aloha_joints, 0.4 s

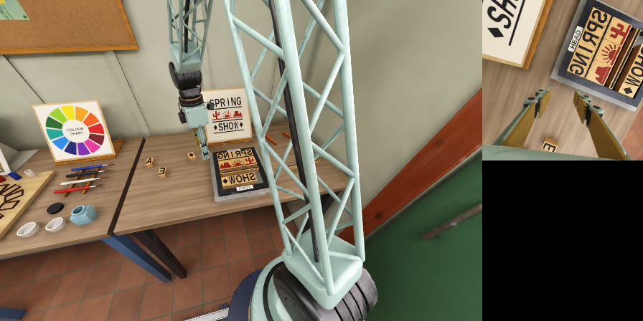R joints -3 24 115 -1 41 -84, 672 31 83, -1 -1 -100, -100 4 1, 62. Torso joints 9. Base. Head -29 43. Camera 52 169 584, 64 -36 -68, -49 -87 0
[-0.055, 0.426, 2.011, -0.018, 0.720, -1.459, 0.35, 0.009, 0.000, 0.000, 0.000, -0.514, 0.750]

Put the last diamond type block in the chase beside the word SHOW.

[-0.100, 0.504, 1.876, -0.003, 0.762, -1.513, 0.35, 0.009, 0.000, 0.000, 0.000, -0.512, 0.751]
